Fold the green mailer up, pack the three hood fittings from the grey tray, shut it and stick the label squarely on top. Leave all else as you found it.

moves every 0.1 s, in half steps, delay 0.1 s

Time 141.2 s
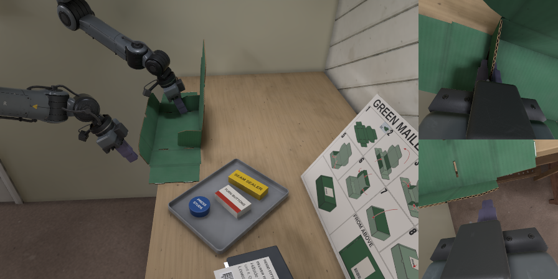C536 R438654436547588502501501400000e354563381 L472654508534594506516500401007e378569541

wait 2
R501500498
hold
R514496493499498497500
R535488484500496496500
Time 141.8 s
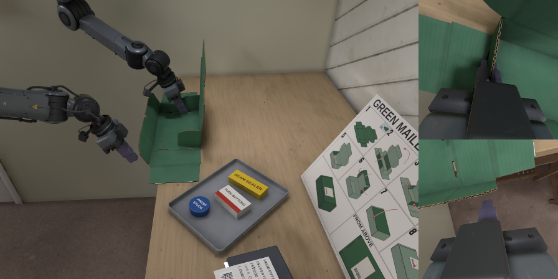C536 R438654435547588502502501400000e354563381 L472654508534594506516500401007e378569541

R552482484499496502500
R558476495498498514500
R559472513498498525500
R556472527500500528500
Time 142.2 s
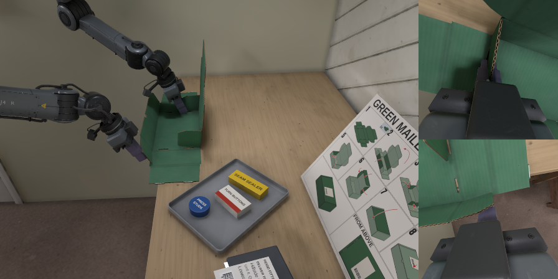C536 R449650434542591502504500400000e361565383 L472654508534594506516500401007e378569541

R548476541500500528500
R537480554499500530500
R525486562499500530500
R511492569498500532500
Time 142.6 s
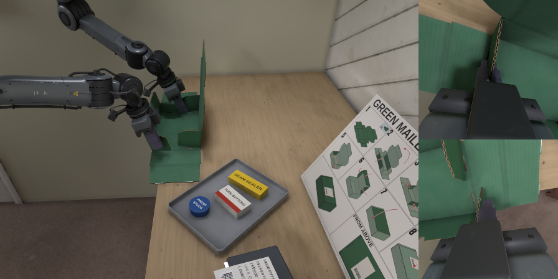C536 R459645444521598502504501400000e372570402 L472654508534594506516500401007e378569541

R489500569497500529500
R471508566498500521500
R461516549499500513500
R464516531500500506500
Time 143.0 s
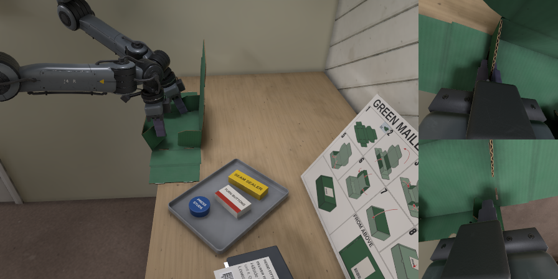C536 R455646458503600501504501400000e377570414 L472654508534594506516500401007e378569541

R485504505500500500500
R519484480501500492500
R535468456500500483500
R526464435500500472500
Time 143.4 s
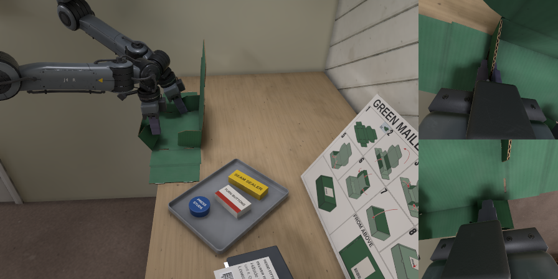C536 R455644458506600501504501400000e376570410 L472654508534594506516500401007e378569541

R520460428502500462517
R531456435503500454500
R544454466503500449540
R550458509503500449540
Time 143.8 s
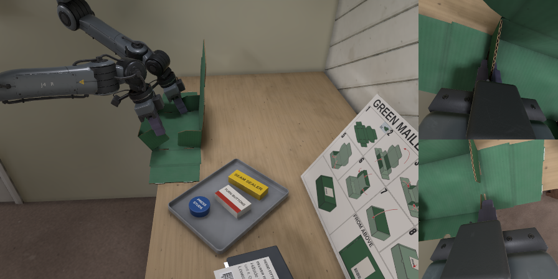C536 R462635444536593502504501400000e372566386 L472654508534594506516500401006e378569541

R542488525503500460540
R524534516501500481535
R510562506500500494509e518506520
R504564506
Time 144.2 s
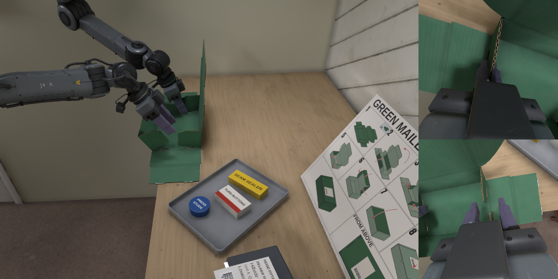C536 R469637448556583503504501400055e380565384 L472654508534594506516500401006e378569541

R500556504498500499466
R498544506
R506532502500500500465
R515524500
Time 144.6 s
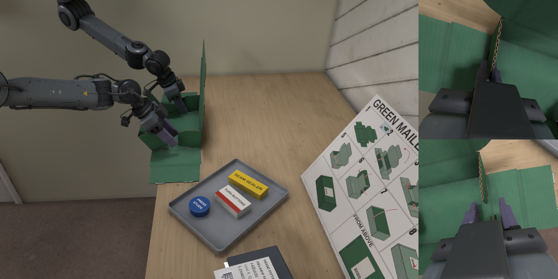C536 R470648450557582503504500400030e382566390 L472654508534594506516500401006e378569541

R523514501500500500493
R525512497
R524508499
R522504498
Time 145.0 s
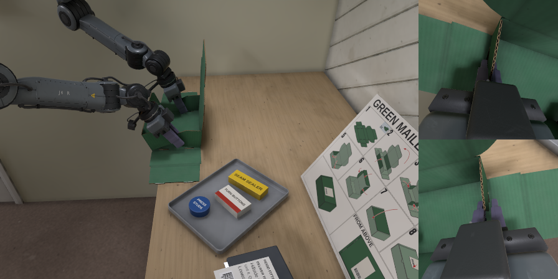C536 R475651451557582503504501400016e385567393 L472654508534594506516500401006e378570541

R516500498500500500484
R508498497
hold
hold
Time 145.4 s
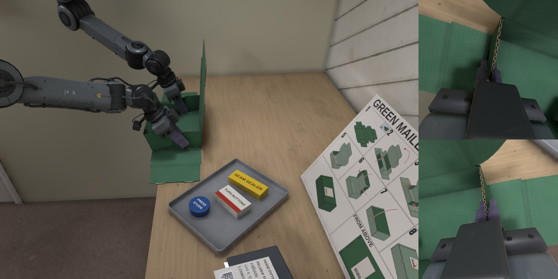C536 R478651450556583502504500400006e386567394 L473654508534594506516500401006e378570541

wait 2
L496516500500498500500
L493506501500496500510
L491504501498496499507
hold
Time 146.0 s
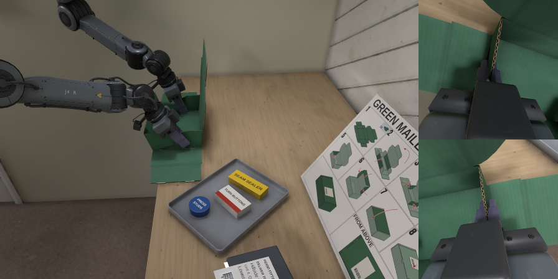C536 R478651450556583502504500400006e387567394 L472654508534594507518500402006e378570541

hold
L498504499
L503494499
L504484500
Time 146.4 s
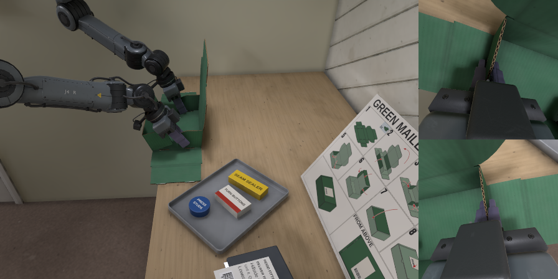C536 R478650450556583502504500400006e387567394 L472654508534594506519500402014e377570541

L506486500
hold
hold
L500500500500500500486
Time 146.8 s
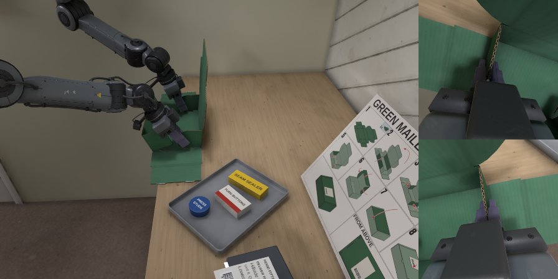C536 R478650450556583502504500400006e387567394 L473652508534594506519500402013e377570542

hold
hold
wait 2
L498502499
R500502500501500498522
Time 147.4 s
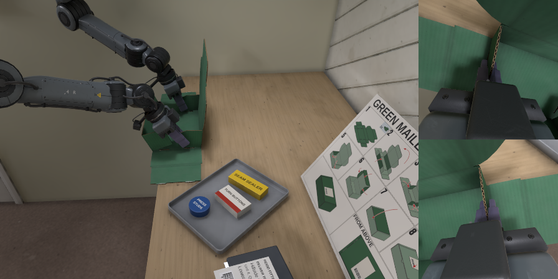C536 R478650450556583502504500400006e387567394 L473652508534594506519500402006e377570542

hold
hold
hold
hold
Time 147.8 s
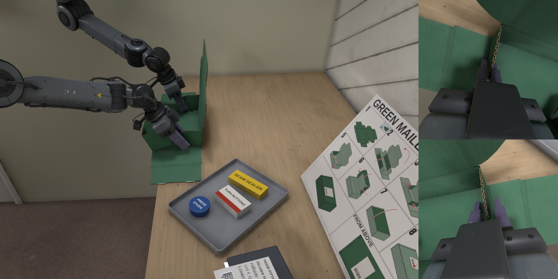C536 R478650450556582503504500400028e387567394 L473652508534594506519500402006e377570542

hold
R496502500
R483496500 L496508499
R468488500 L494516500
R462484498 L493522501
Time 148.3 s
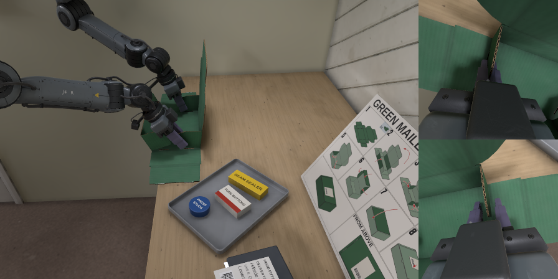C536 R474649450557582503504501400028e384567392 L472652508535593506519500402006e377570542

R465486497500500500491 L493526501
R481502499 L497524501
R500520500500498500488 L499522502
R518520499
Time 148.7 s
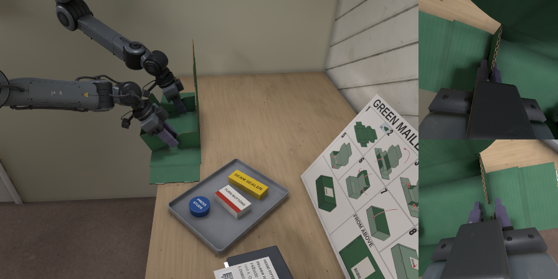C536 R470650450557582503505501400019e381567390 L472654508536593506518499402006e377570541

R524514499 L499524502500500504500
R524516499e521500513
R522518498
R519518497
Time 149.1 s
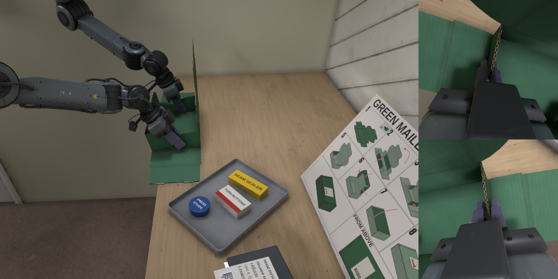C536 R476652451556583503505501400016e386567394 L472654508536593506518500402006e377570541

R512518498
R505514498
R497508497501500498483
hold
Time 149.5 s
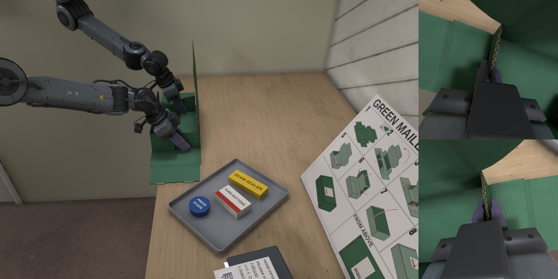C536 R478654451556583503505501400016e387567395 L472654508536593506518500402006e377570541

hold
hold
hold
hold
hold
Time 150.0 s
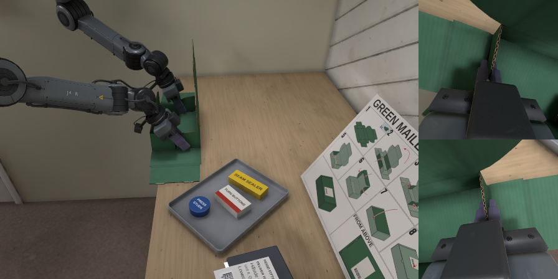C536 R478654450556583503504501400007e387567395 L472654508536593506518500402006e377570541

hold
L499514502
L497506501499500504518
hold
hold
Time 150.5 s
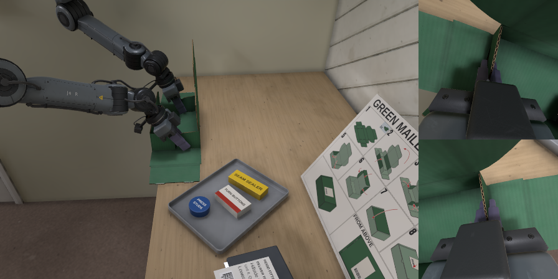C536 R478653450556583503504501400007e387567395 L472654508535593506518499402006e377570542

hold
hold
hold
L495502507
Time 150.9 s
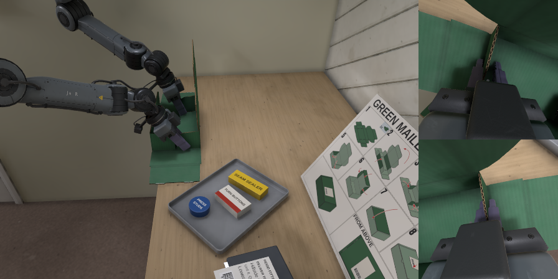C536 R478653450556583503504501400007e387567395 L472654507535594505518499402023e377570541

L495486507
L499464504
L502446501
L500438500502500501492
